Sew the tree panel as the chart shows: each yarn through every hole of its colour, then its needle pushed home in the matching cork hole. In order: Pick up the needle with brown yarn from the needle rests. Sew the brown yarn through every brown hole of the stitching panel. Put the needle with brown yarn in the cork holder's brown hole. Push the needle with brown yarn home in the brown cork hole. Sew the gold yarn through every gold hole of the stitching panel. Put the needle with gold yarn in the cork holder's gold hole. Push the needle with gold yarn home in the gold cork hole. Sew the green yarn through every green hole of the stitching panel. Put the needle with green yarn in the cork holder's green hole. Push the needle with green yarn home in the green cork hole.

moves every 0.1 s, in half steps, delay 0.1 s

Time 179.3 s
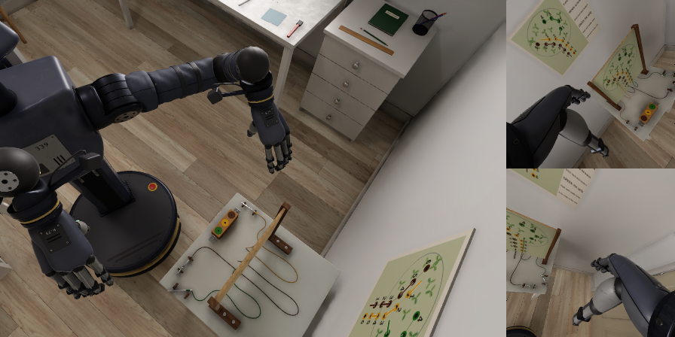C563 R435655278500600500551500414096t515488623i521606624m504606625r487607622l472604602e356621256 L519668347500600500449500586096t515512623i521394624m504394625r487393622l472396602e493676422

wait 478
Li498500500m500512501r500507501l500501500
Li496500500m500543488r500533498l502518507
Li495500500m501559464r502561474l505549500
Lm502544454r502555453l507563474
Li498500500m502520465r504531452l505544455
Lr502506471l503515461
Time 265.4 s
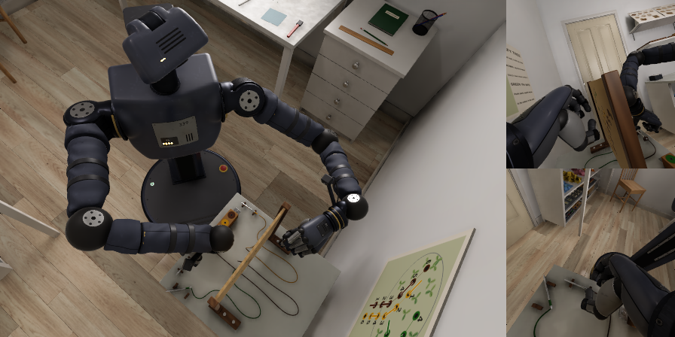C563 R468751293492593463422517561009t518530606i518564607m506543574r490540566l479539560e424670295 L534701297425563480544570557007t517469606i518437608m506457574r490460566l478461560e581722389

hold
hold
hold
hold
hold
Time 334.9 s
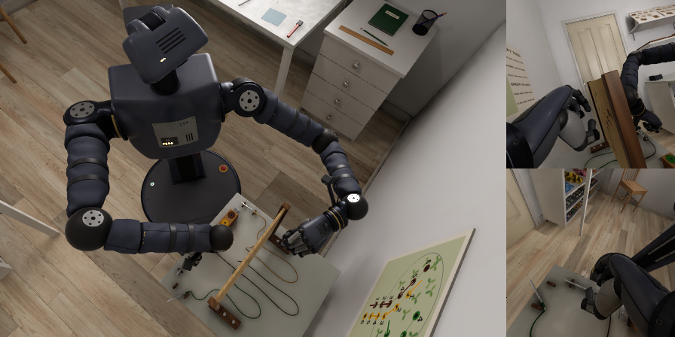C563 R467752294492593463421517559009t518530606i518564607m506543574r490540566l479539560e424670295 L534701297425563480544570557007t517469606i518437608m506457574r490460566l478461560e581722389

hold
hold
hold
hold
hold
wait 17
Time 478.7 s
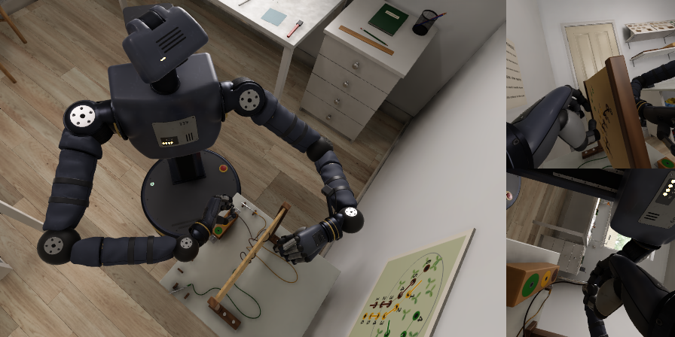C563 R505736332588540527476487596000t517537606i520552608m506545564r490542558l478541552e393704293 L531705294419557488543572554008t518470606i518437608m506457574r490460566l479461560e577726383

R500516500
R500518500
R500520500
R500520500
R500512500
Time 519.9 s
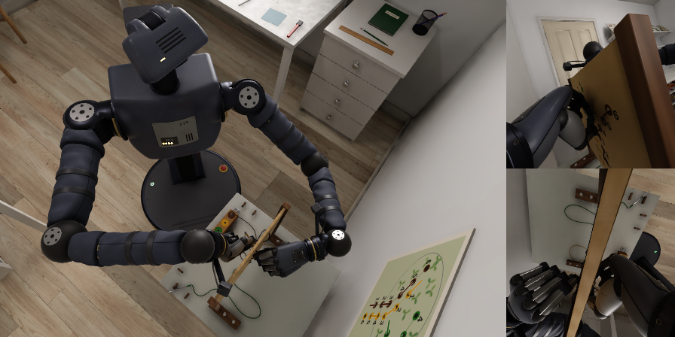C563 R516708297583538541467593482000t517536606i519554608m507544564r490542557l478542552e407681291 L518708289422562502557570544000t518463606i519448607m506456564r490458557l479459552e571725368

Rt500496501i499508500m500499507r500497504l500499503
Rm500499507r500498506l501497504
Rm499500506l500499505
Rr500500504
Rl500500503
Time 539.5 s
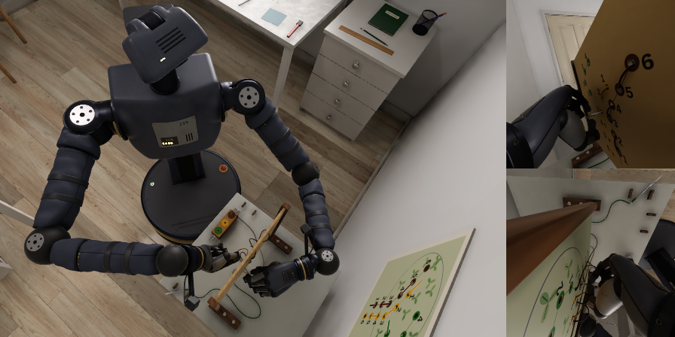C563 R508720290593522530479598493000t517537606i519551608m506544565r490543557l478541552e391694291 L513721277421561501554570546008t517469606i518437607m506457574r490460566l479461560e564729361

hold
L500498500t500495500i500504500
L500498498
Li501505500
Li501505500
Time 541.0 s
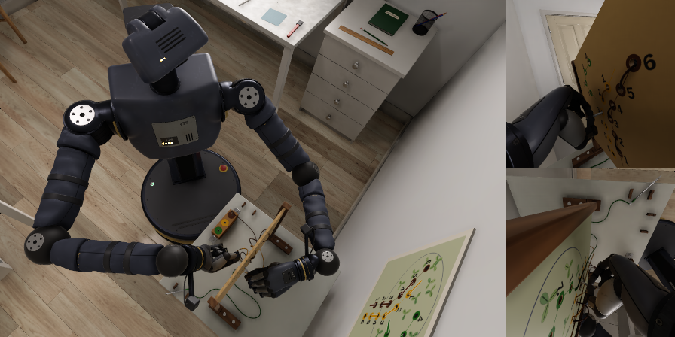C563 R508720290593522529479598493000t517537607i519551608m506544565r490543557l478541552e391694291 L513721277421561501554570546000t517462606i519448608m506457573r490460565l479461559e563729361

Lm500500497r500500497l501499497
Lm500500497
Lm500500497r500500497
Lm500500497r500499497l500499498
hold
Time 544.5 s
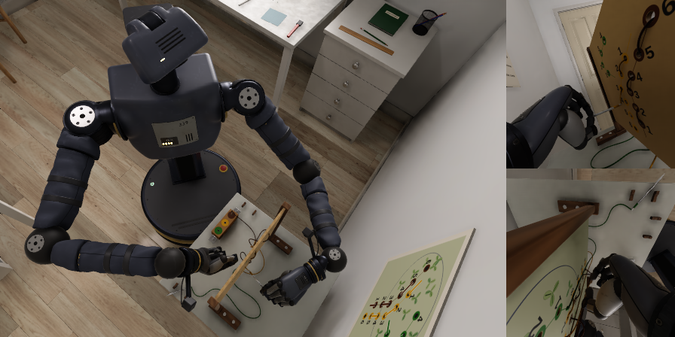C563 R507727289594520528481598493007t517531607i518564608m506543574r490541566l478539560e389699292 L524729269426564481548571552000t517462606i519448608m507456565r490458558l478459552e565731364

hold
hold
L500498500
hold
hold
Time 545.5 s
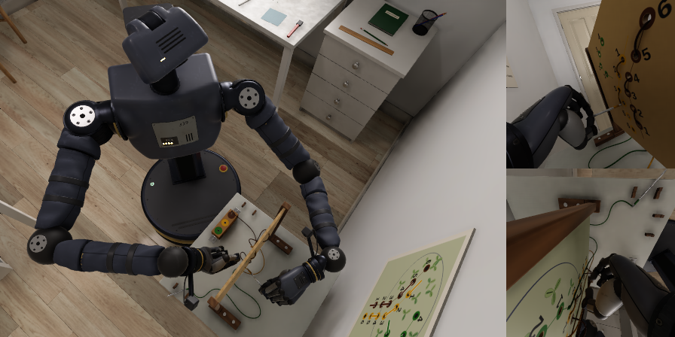C563 R508727290594520528481598493007t517531607i518564608m506543574r490541566l478539560e390699292 L524729269426564482548571552000t517462606i519448608m507456565r490458558l478459552e565731364

hold
hold
hold
hold
L500500500
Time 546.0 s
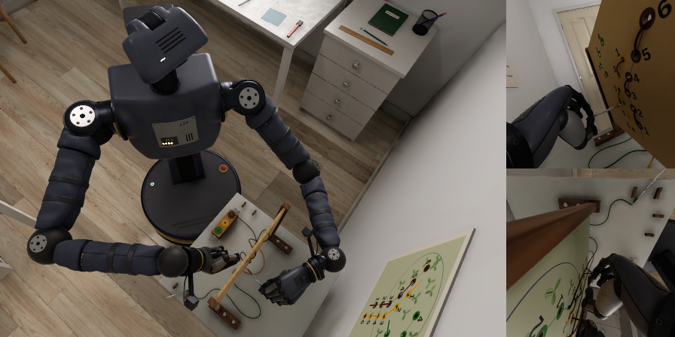C563 R508727290594520528481598493007t517531607i518564608m506543574r490541566l478539560e390699292 L524729269426564482548571552000t517462606i519448608m507456565r490458558l478459552e565731364

hold
hold
hold
hold
hold
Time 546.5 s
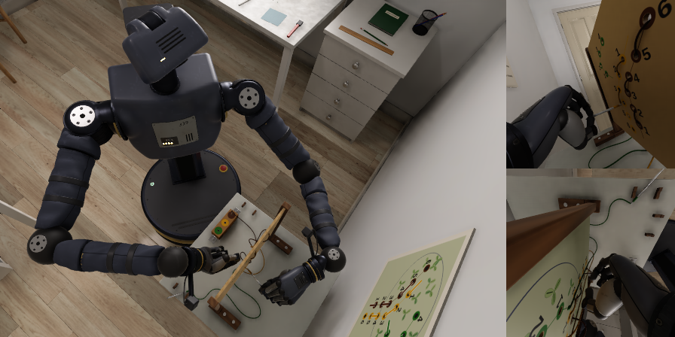C563 R508727290594520528481598493007t517531607i518564608m506543574r490541566l478539560e390699292 L524729269426564482548571552000t517462606i519448608m507456565r490458558l478459552e565731364

hold
hold
hold
hold
hold
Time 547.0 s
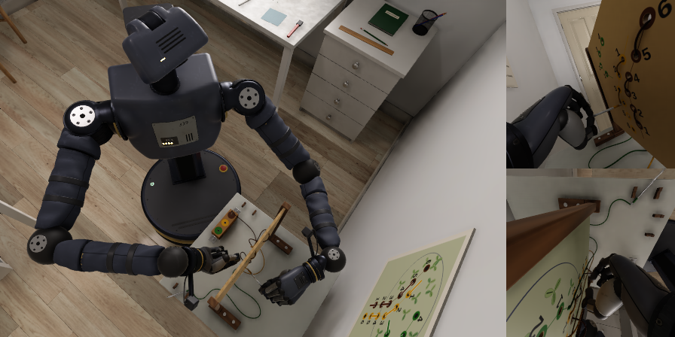C563 R508727290594520528481598493007t517531607i518564608m506543574r490541566l478539560e390699292 L524729269426564482548571552000t517462606i519448608m507456565r490458558l478459552e565731364

hold
hold
L496502498
L492502496
L490502499
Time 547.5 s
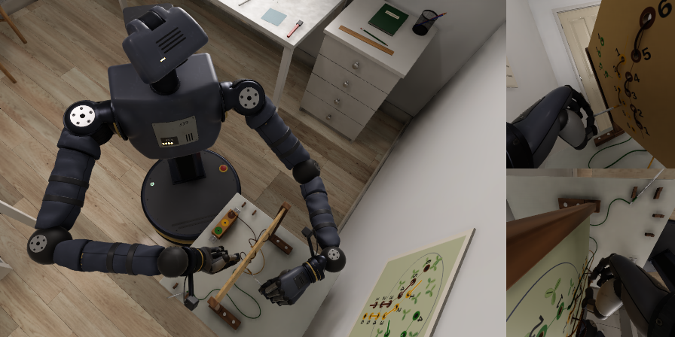C563 R508727290594520528481598493007t517531607i518564608m506543574r490541566l478539560e390699292 L524729269426564482548571552000t517462606i519448608m507456565r490458558l478459552e565731364

L490502501
L490502505
L490500507502502500500
L490498509502504500500
L488498509500504500500
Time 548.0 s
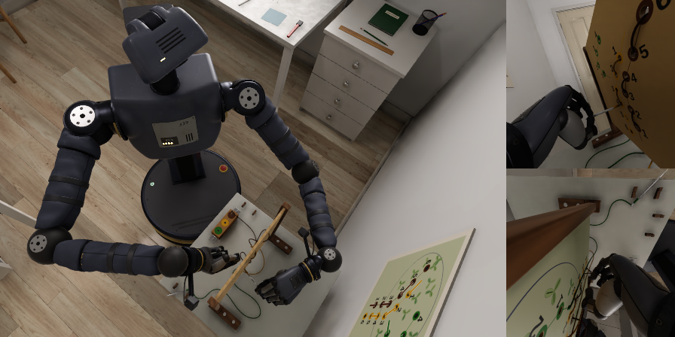C563 R508727290594520528481598493007t517531607i518564608m506543574r490541566l478539560e390699292 L521729269426564482549570552000t517462606i519448608m507456565r490458558l478459552e564731364

L492500506
Lt501497499i501505497r500499499
hold
hold
hold
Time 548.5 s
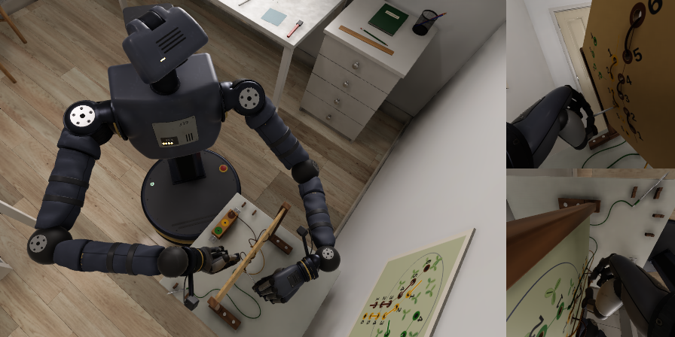C563 R508727290594520528481598493007t517531607i518564608m506543574r490541566l478539560e390699292 L519729271425564484550570551000t518462606i519448608m507456565r490458558l478459552e564732365

hold
hold
hold
hold
hold
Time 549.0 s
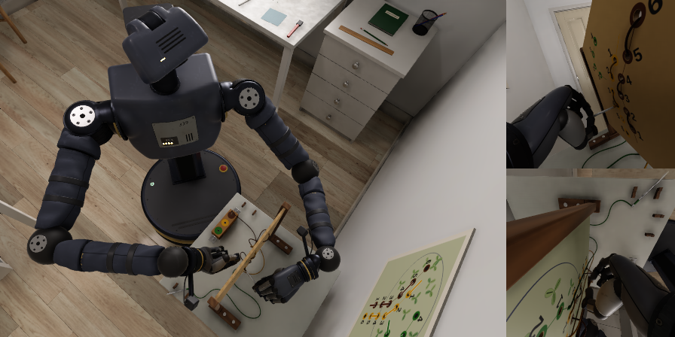C563 R508727290594520528481598493007t517531607i518564608m506543574r490541566l478539560e390699292 L519729271425564484550570551000t518462606i519448608m507456565r490458557l478459552e564732365

hold
hold
hold
hold
hold
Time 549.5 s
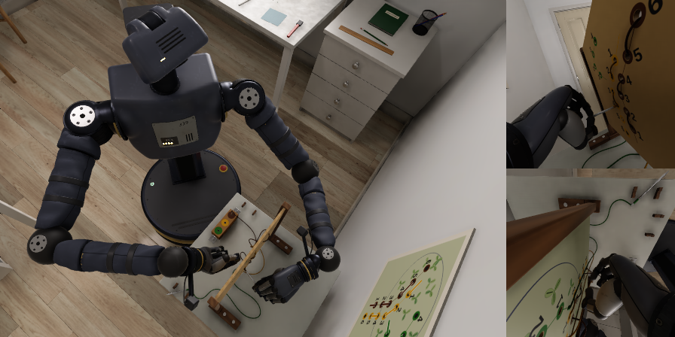C563 R508727290594520528481598493007t517531607i518564608m506543574r490541566l478539560e390699292 L519729271425564484550570551000t518462606i519448608m507456565r490458557l478459552e564732365

hold
hold
hold
hold
hold
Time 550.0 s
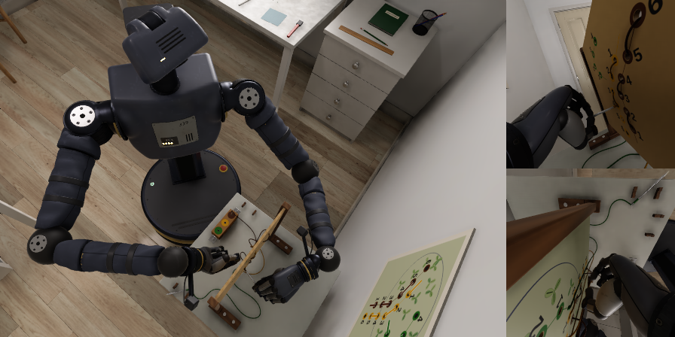C563 R508727290594520528481598493007t517531607i518564608m506543574r490541566l478539560e390699292 L519729271425564484550570551000t518462606i519448608m507456565r490458557l478459552e564732365

L506500494
L509500489
L506500492
hold
hold
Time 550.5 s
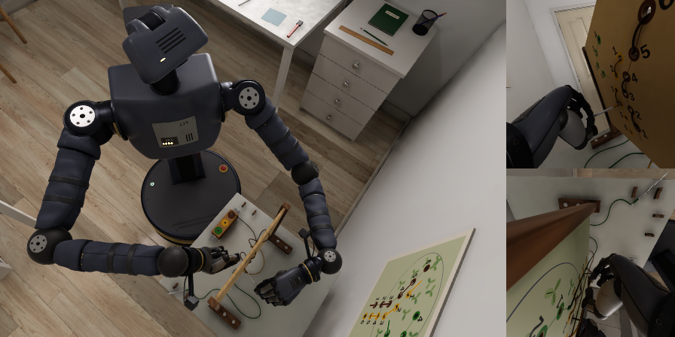C563 R508727290594520528481598493007t517531607i518564608m506543574r490541566l478539560e390699292 L521729269425564484549570551000t518462606i519448608m507456565r490458557l478459552e564731363

hold
hold
hold
hold
hold
hold
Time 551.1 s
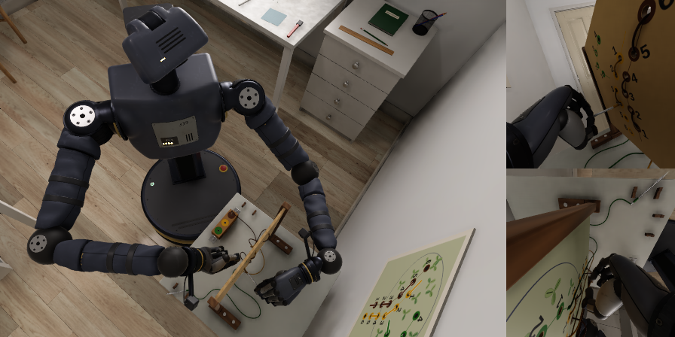C563 R508727290594520528481598493007t517531607i518564608m506543574r490541566l478539560e390699292 L521729269425564484550570551000t518462606i519448608m507456565r490458557l478459552e564731363

hold
hold
hold
hold
hold
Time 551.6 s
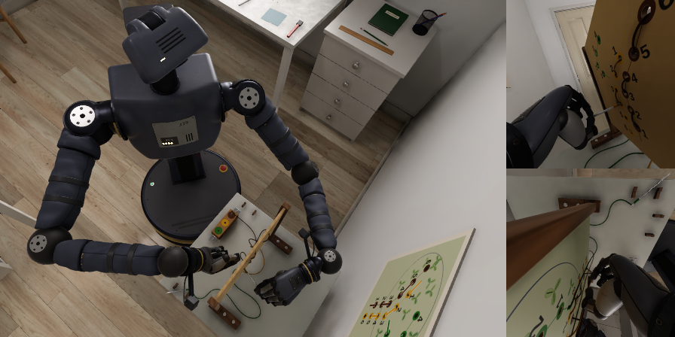C563 R508727290594520528481598493007t517531607i518564608m506543574r490541566l478539560e390699292 L521729269425564484550570551000t518462606i519448608m507456565r490458557l478459552e564731363

hold
hold
hold
hold
hold
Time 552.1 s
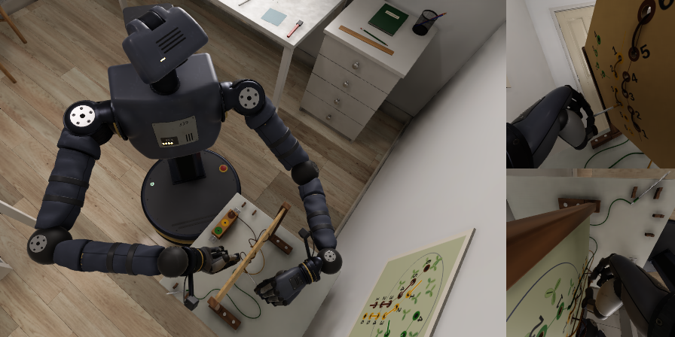C563 R508727290594520528481598493007t517531607i518564608m506543574r490541566l478539560e390699292 L521729269425564484550570551000t518462606i519448608m507456565r490458557l478459552e564731363

hold
L504500498498500498500
L506500496498498496500
L504500496498498496500
hold
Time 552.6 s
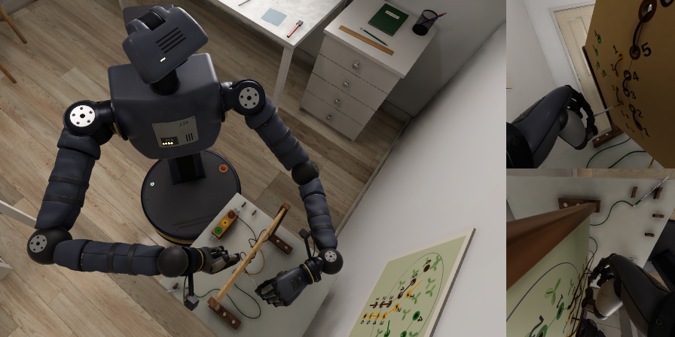C563 R508727290594520528481598493007t517531607i518564608m506543574r490541566l478539560e390699292 L521729268427566482550570551000t518462606i519448608m507456565r490458557l478459552e564731363

L496498502498502500500
L490498507
L489500511500504500500e506498506
L491500511502504500500
L494498504
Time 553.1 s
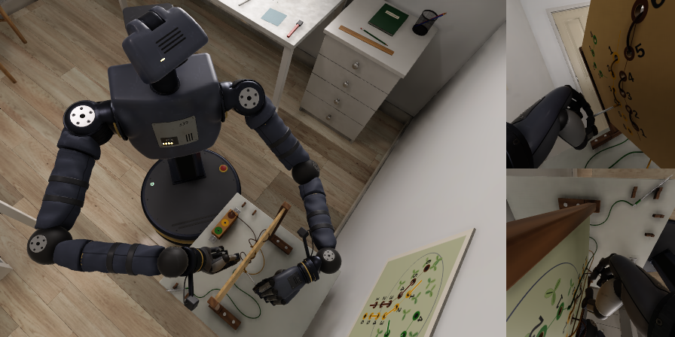C563 R508727290594520528481598493007t517531607i518564608m506543574r490541566l478539560e390699292 L520729270426566483552570549000t518462606i519448608m507456565r490458557l478459552e564731364

L496500502
hold
L500500500
hold
hold
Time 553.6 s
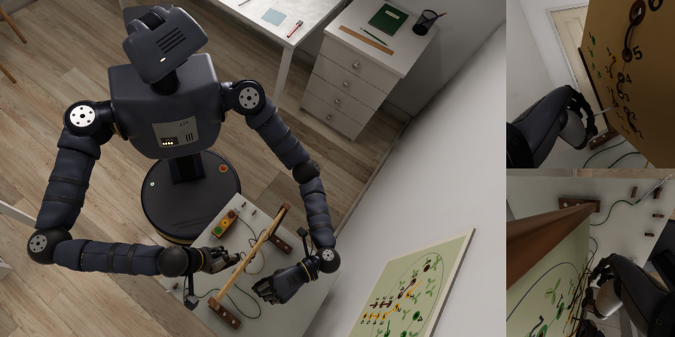C563 R508727290594520528481598493007t517531607i518564608m506543574r490541566l478539560e390699292 L519729270426566484552570549000t518462606i519448608m507456565r490458557l478459552e565731364

hold
hold
hold
hold
hold
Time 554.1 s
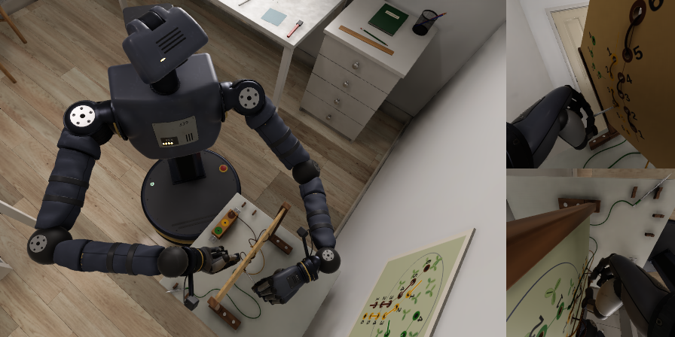C563 R508727290594520528481598493007t517531607i518564608m506543574r490541566l478539560e390699292 L519729270426566484552570549000t518462606i519448608m507456565r490458557l478459552e564731364

hold
hold
hold
hold
hold
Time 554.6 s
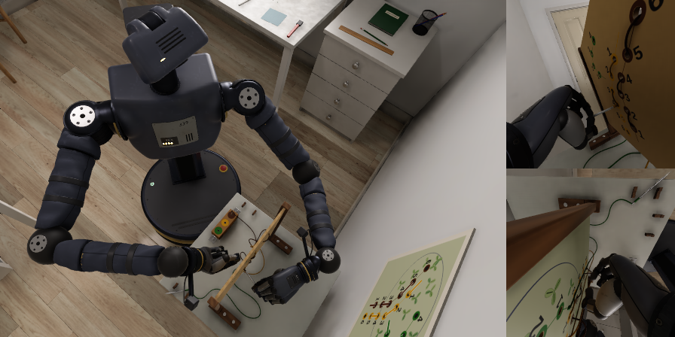C563 R508727290594520528481598493007t517531607i518564608m506543574r490541566l478539560e390699292 L519729270426566484552570549000t518462606i519448608m507456565r490458557l478459552e564731364

hold
hold
hold
hold
hold
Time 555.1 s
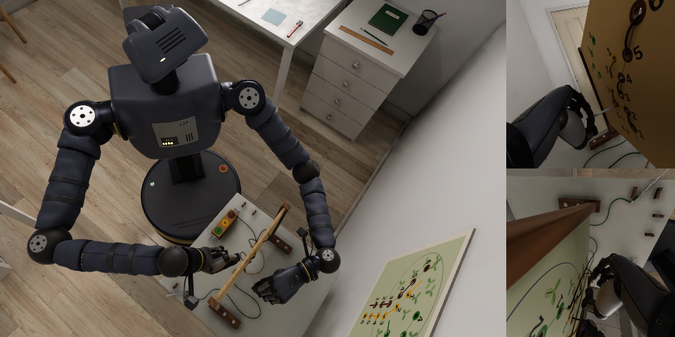C563 R508727290594520528481598493007t517531607i518564608m506543574r490541566l478539560e390699292 L519729270426566484552570549000t518462606i519448608m507456565r490458557l478459552e564731364

R500498502500512504500 L489498513500504502500
R502496504502522506500 L479498525502510502500
R502496504502516506500e504478496 L474498531502512500500
L475498527502510500500
R500500498500502500500 L485498517502506502500
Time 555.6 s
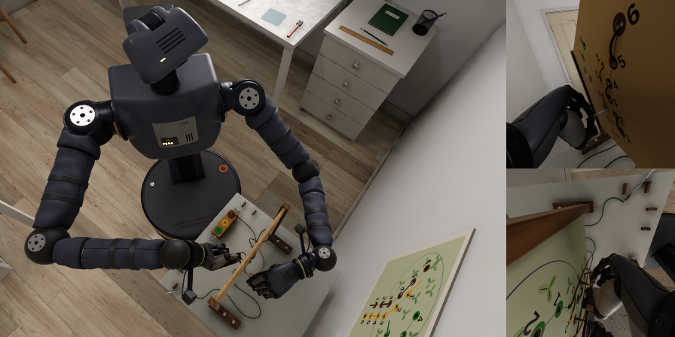C563 R509727290595524518477597496007t517531607i518564608m506543574r490541566l478539560e390696292 L515729275425565490555570546000t518462606i519448608m507456565r490458557l478459552e565732365

L494498506
hold
R500500502
hold
hold
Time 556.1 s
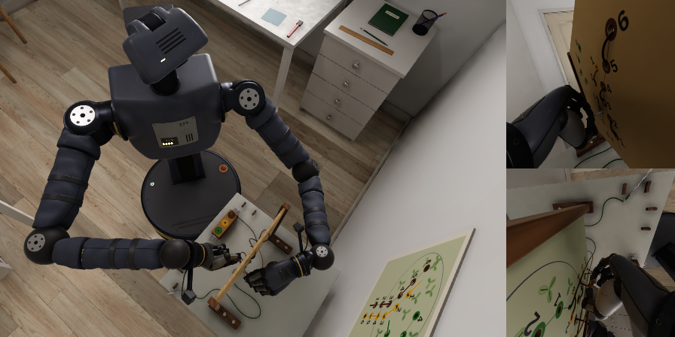C563 R509727290596523518477597496007t517531607i518564608m506543574r490541566l478539560e390696292 L513729277424565491555570546000t518462606i519448608m507456565r490458557l478459552e565732366

hold
hold
hold
hold
hold
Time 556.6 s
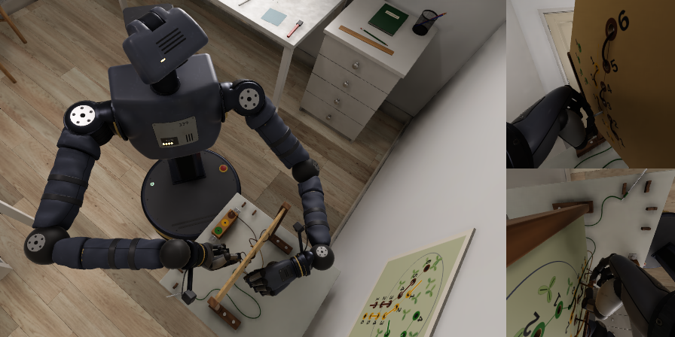C563 R509727290596523518477597496007t517531607i518564608m506543574r490541566l478539560e390696292 L514729277424565491555570546000t518462606i519448608m507456565r490458557l478459552e565732366

hold
hold
hold
hold
hold
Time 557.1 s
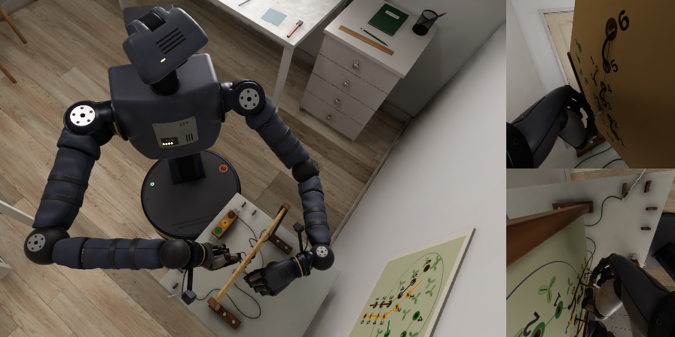C563 R509727290596523518477597496007t517531607i518564608m506543574r490541566l478539560e390696292 L513729277424565491555570546000t518462606i519448608m507456565r490458557l478459552e565732366

R500502502t500503500i500496500
R502502502t500505500i501495500
R502502502i501494500
Ri501494500
Ri500494500
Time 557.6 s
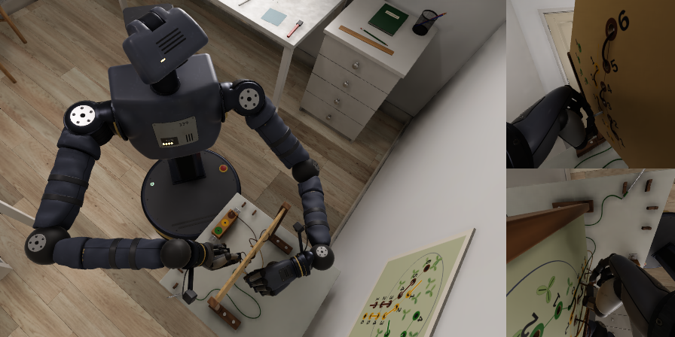C563 R509727290596523518477597496001t517535607i518558608m506543574r490541566l478539560e390696292 L514729277424565491555570546000t518462606i519448608m507456565r490458557l478459552e565732366

Rt500501500i500494500
Rt500502500i501494499
Rt500503500i501495499
Rt500500499i500498499
Rt501504497i501496497m500500498r500500498l501500498
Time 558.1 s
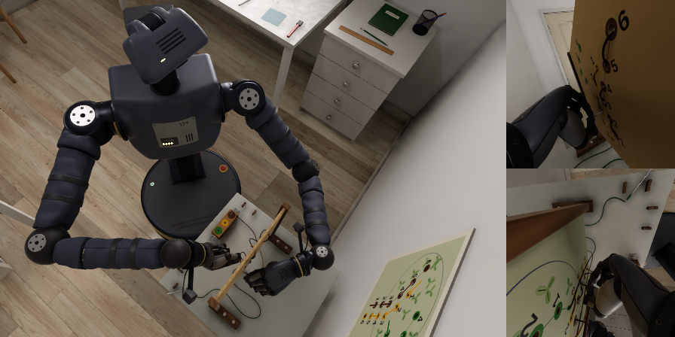C563 R509727290596523518477597496000t517537607i519551609m506543574r490541566l478539560e390696292 L514729277424565491555570546000t518462606i519448608m507456565r490458557l478459552e565732366

Ri501495497m500500497r500500497
Rm500500497l501500497
Rm500500497r500500497l501500497
Rt500503499i500497498m500500497r500500497
Rm500500497l500501498
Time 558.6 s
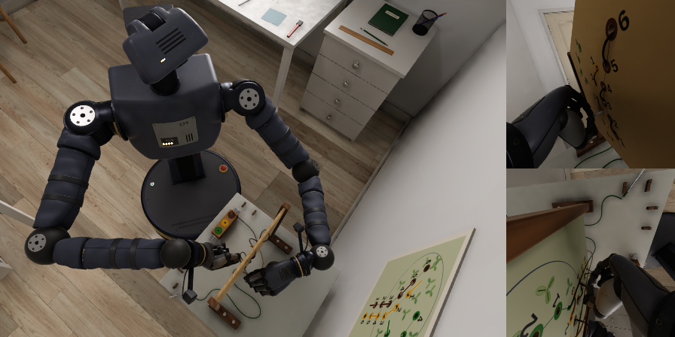C563 R509727290596523518477597496000t518537606i520551608m507543570r490541562l479539556e390696292 L514729277424565491555570546000t518462606i519448608m507456565r490458557l478459552e565732366

Rr500501499
hold
hold
hold
hold
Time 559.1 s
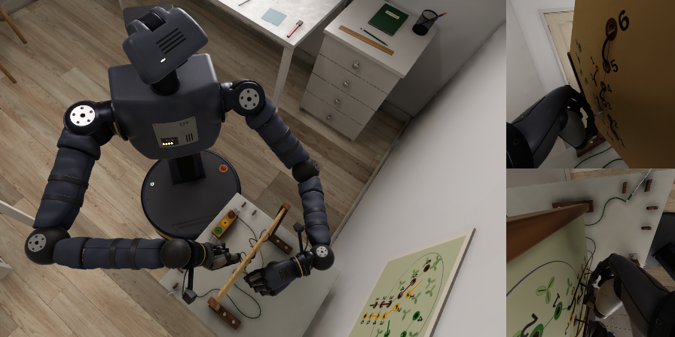C563 R509727290596523518477597496000t518537606i519551608m507543568r490541560l479540555e390696292 L514729277424565491555570546000t518462606i519448608m507456565r490458557l478459552e565732366

hold
Lt501497499i501505496
Lt500499499i500502498
Lt500501500i500499500
Lt500502500i500498500
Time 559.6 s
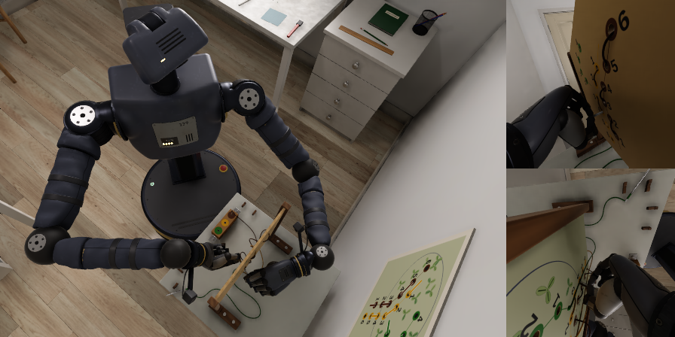C563 R509727290596523518477597496000t518537606i519551608m507543568r490541560l479540555e390696292 L513729277424565491555570546000t518462606i519448608m507456565r490458557l478459552e565732366

Lt500503500i500497500
Lt500505500i499494500r500500501
Lt500507500i499490500m500501505r500500503l500501503
Lt500504501m500500506r500500504
Lm500500506r500500504l500500503
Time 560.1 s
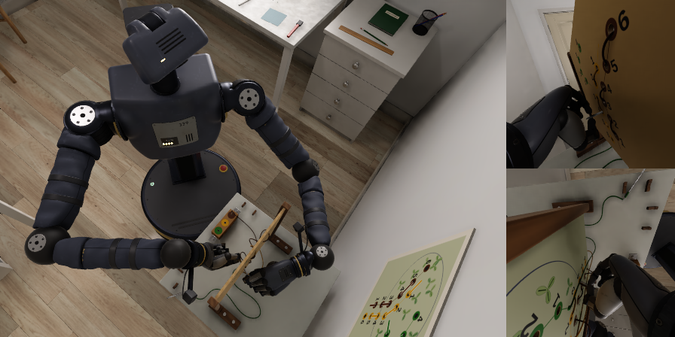C563 R509727290596523518477597496000t518537606i519551608m507543568r490541560l479540555e390696292 L513729277424565491555570546006t517469606i518440608m507456567r490458559l478459554e565732366

Lm499500505r500500503l500500503
Ll500500502
Lr500500502
Lt500500499m500500501l500500501
R496500502500498500500
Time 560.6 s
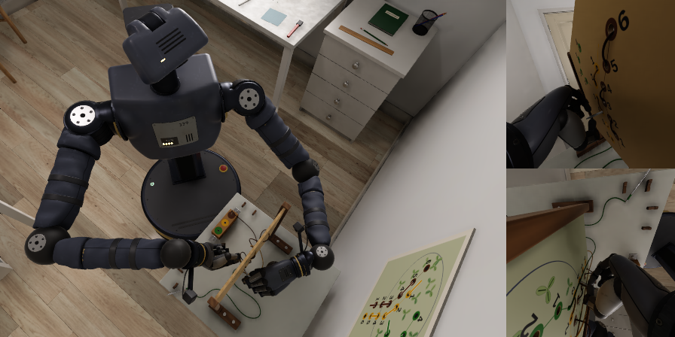C563 R509727290596523518477597496000t518537606i519551608m507543568r490541560l479540555e390696292 L513729277424565491555570546008t518469607i518437608m506457573r490458563l478459557e565732366

R490500507498494498500 Lr500501501
R481500517496486494500 Ll501501501
R469502528493480490500 Lr500501501
R462498534493482488500 Lr500501501
R460488538493490488500 Ll500501501
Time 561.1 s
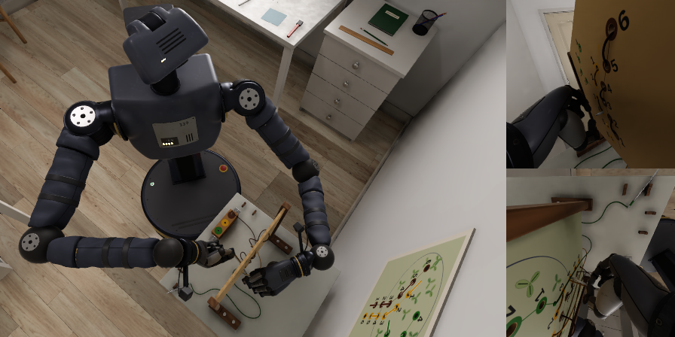C563 R504728295594520527482598491000t518537606i519551608m507543568r490541560l479540555e386698293 L514729277424565491555570546008t518469606i518437608m506457574r490459565l479460559e565732366

R464474532491492480500 L502500502
R467460518484488471500 L506500504498498500500
R468450508482486463500 L525500517490488501500
R470444504482486461500 L550500533480474501500
R474442501480486461500 L560498543476464501500
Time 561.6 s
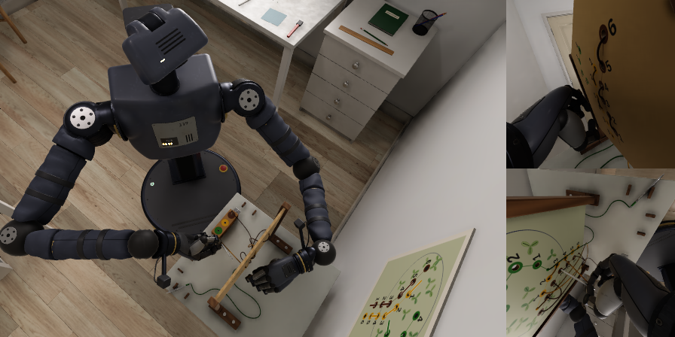C563 R494717300593500536508597478000t518537607i519551608m507543568r490541560l479540555e370701298 L517729279425564483552572546008t518469606i518436608m506457574r490460566l478461559e566733369

R474438499480488461500 L554498539476462501500e520520605
R474436495482488461500 L538494528480462497500e515510591
R472436491482486461500 L519482519486462493500e518498577
R471434489480486459500 L507470516493470490500
R474432491480486459500 L505464516501484490500
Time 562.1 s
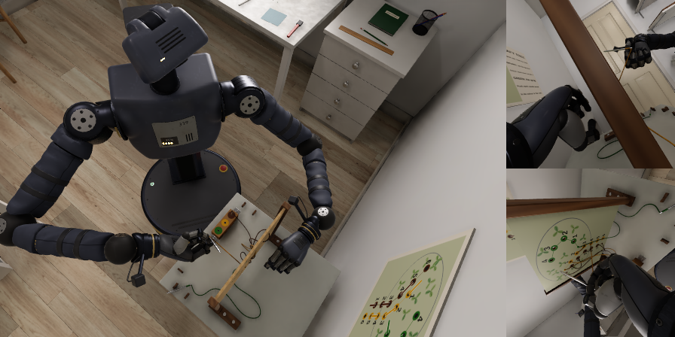C563 R487700300584476549544583465000t518537606i519551608m507543568r490541560l479540555e360708304 L528726285440560448538579548008t518469606i518436608m506457574r490460566l478461559e572737394

R474432493480486461500 L503474512506496492500
R472432495480486461500i501496497 L502488504504500496500
R468432498482488463500i501495497r500500499l500501499 L500498500
R462432506484488465500t501504498m500501498
R455430514489492475500r499501498
